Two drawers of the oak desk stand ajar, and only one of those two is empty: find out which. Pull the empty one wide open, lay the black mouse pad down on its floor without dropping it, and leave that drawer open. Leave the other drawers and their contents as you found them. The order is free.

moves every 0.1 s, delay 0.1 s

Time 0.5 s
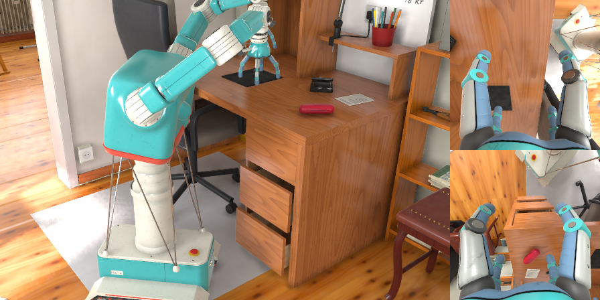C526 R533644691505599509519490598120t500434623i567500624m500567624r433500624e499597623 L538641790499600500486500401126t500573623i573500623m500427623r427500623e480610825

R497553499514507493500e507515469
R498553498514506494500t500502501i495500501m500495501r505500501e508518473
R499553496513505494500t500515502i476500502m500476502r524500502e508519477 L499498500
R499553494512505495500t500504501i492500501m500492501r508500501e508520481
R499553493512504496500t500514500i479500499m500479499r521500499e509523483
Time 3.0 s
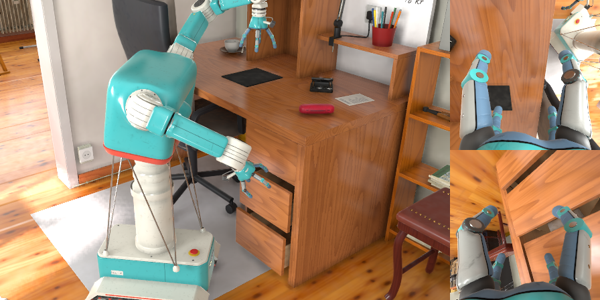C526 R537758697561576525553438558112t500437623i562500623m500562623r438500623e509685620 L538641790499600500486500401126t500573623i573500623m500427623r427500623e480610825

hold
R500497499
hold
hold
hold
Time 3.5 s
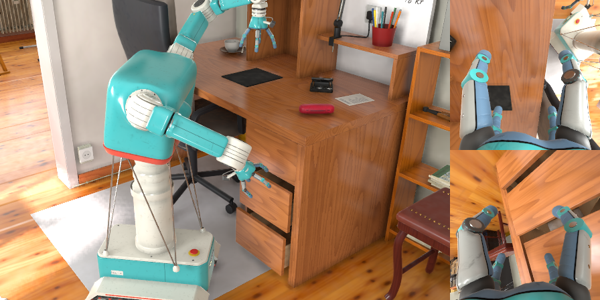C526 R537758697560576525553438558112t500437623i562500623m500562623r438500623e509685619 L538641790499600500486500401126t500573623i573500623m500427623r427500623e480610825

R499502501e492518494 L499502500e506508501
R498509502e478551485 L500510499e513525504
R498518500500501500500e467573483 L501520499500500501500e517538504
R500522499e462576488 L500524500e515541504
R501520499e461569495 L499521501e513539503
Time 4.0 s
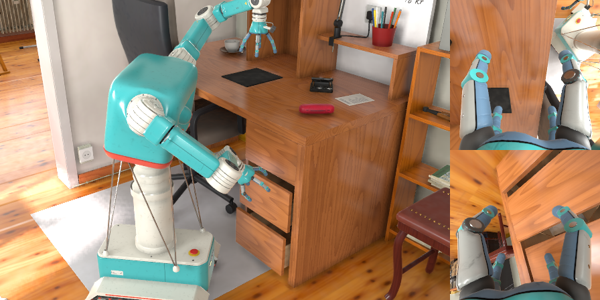C526 R537764697560576524554439558112t500437623i562500623m500562623r438500623e500703615 L539647789498600501486501401126t500573623i573500623m500427623r427500623e484620827

R501513500e462559501 L497514501499500499500e509530502
R501504500e464544506 L496505500e504515501
Re475523506
R500498500500500499500
hold
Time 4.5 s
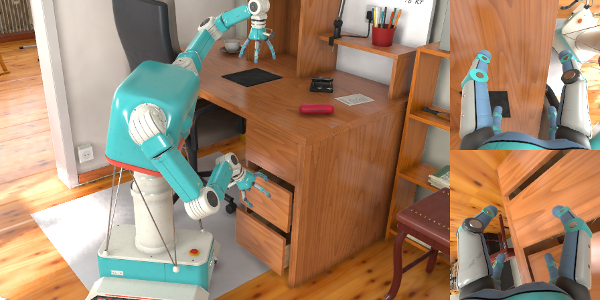C526 R537769697560576525554439558112t500437623i562500623m500562623r438500623e482730615 L538652790499600500486500401126t500573623i573500623m500427623r427500623e487632828

L500500500
hold
R507503505
R519507512500500499500
R525511517
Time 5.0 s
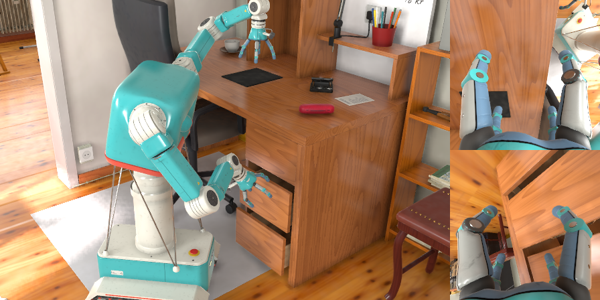C526 R540771698561576524554439558112t500437623i562500623m500562623r438500623e482730616 L538652790499600500486500401126t500573623i573500623m500427623r427500623e487632828

R524513518
R520513515
R515513512
R510512508499500501500
R506511506497501502500
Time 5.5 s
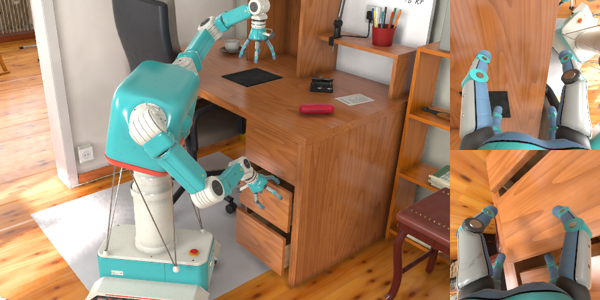C526 R551778706561576524553438558112t500437623i562500623m500563623r438500623e486727628 L538652790499600500486500401126t500573623i573500623m500427623r427500623e487632828

R502509503496501504500
R498506500496501505500
R496503498497502505500
R494502496497502504500
R490500492497501504500m500495501
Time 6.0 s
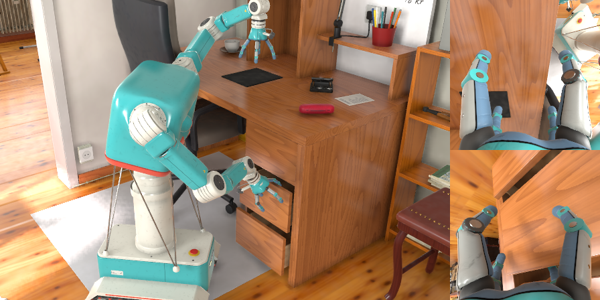C526 R551782707556581518559446560116t500437623i562500623m500567622r438500623e488725634 L538652790499600500486500401126t500573623i573500623m500427623r427500623e487632828

R485499488497501504500m500493502
R478499483497501503500m500492503
R471500478498501503500m500491503e491510475
R465500473m500490503
R462500470498500502500m500489503
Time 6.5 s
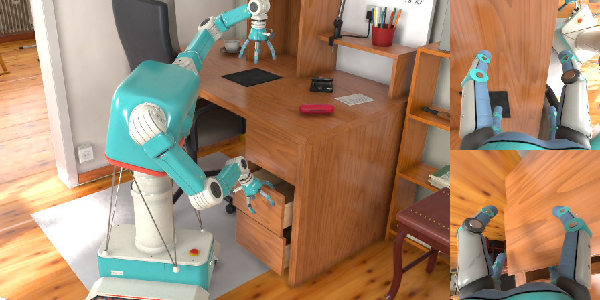C526 R540781699551584515563451561117t500437623i562500623m500567622r438500623e485728627 L538653790499600500486500401126t500573623i573500623m500427623r427500623e487632828

R460500469498501503500m500489503
R460500469m500489503
R461501469499501503500m500489502
R463501470498501503500m500489502e481504470
R465501472498501503500m500489502
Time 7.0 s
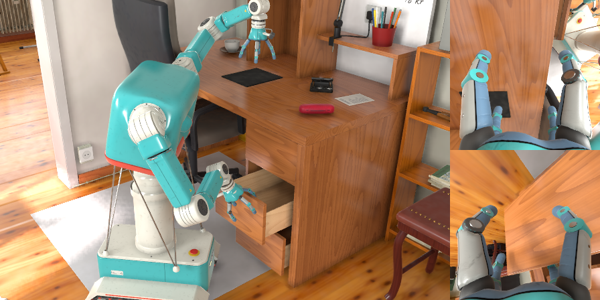C526 R520781684549586514565454561113t500437623i562500623m500564623r438500623e474734609 L538652790499600500486500401126t500573623i573500623m500427623r427500623e487632828

R468501475
R474500480499500502500
R480499485499500502500m500495501
R488498491m500498501
Rm500501500
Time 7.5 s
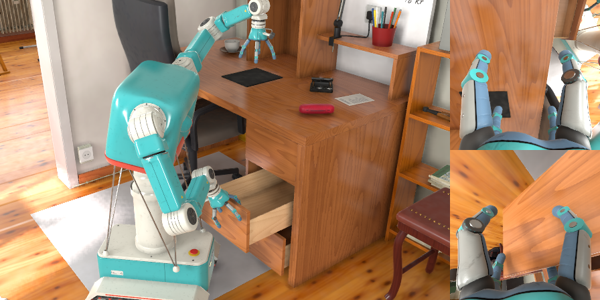C526 R507781674546588512566457561105t500437623i562500623m500555625r438500623e465735598 L538653790499600500486500401126t500573623i573500623m500427623r427500623e487632828

Rm500505499
R499499500m500507499
Rm500506499
Rm500504499
R499499499
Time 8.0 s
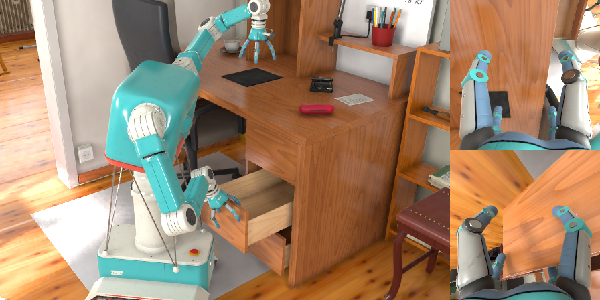C526 R506781673546588512566457561110t500437623i562500623m500561624r438500623e464735597 L538653790499600500486500401126t500573623i573500623m500427623r427500623e487632828

R496499497
R494499495
R493499495
R493498495
R492498495
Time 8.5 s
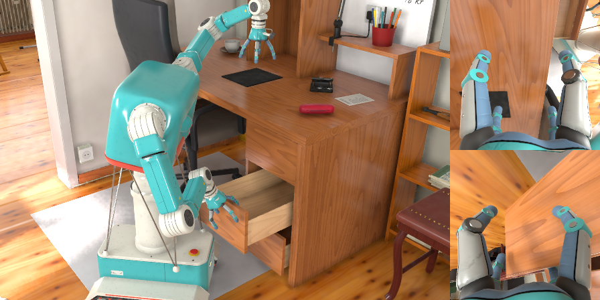C526 R504781671546588512567457561113t500437623i562500623m500563623r438500623e463735595 L538653790499600500486500401126t500573623i573500623m500427623r427500623e487632828

R493499495
hold
R499496500
R501488501
R502479501e509497501
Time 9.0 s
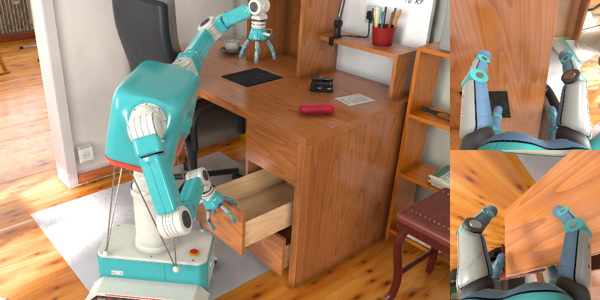C526 R502780670545588512567458561112t500437623i562500623m500563623r438500623e461735593 L538653790499600500486500401126t500573623i573500623m500427623r427500623e487632828

R501472501e511497501
R501468501501500499500e510497501
R501462501502500497500e509496500
R500461500503499496500
R499470499502499497500
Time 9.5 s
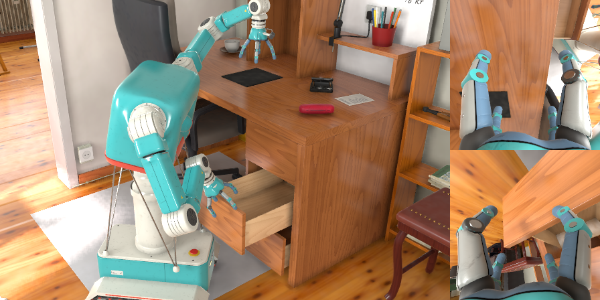C526 R503764670548587514565454561112t500437623i562500623m500563623r438500623e465733594 L538652790499600500486500401126t500573623i573500623m500427623r427500623e487632828

R499481499501500498500
R500490500
hold
hold
R499499500
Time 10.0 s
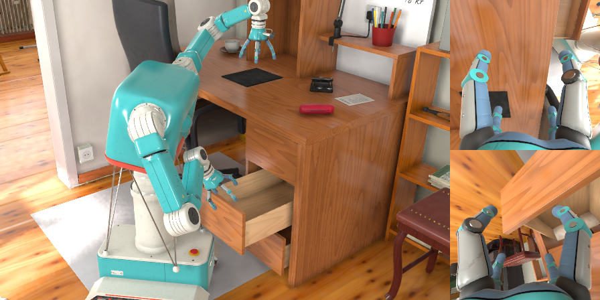C526 R503757670550585515564452560112t500437623i562500623m500563623r438500623e467732594 L538653790499600500486500401126t500573623i573500623m500427623r427500623e487632828

hold
hold
hold
R499499501
hold
